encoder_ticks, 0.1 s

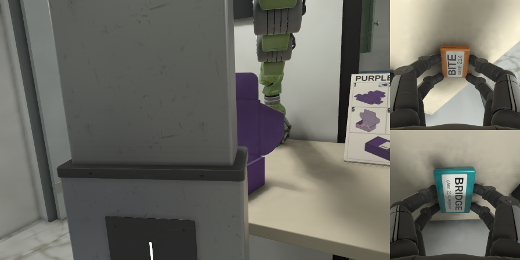R joints 0 45 11 21 20 -81 -46, 683 -208 21, 13 -5 -99, 34 94 0, 53, tips 18 -34 146, 18 34 146, -18 34 146, -18 -35 146. L joints -7 27 22 37 25 -93 -41, 641 146 18, 14 4 -99, -25 97 0, 40, tips 18 28 146, 18 -28 146, -18 -28 146, -18 28 146. Torso joints 777. Base. Camera -562 -164 352, 95 21 -22, 20 -98 -6
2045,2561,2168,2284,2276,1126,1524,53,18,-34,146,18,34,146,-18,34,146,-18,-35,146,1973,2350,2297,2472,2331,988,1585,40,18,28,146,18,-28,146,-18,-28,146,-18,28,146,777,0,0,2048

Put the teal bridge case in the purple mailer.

2046,2545,2189,2291,2282,1111,1528,38,18,-21,144,18,15,142,-18,14,141,-18,-14,142,1973,2344,2306,2477,2336,977,1590,25,18,14,143,18,-9,141,-18,-9,141,-18,9,141,777,0,0,2048
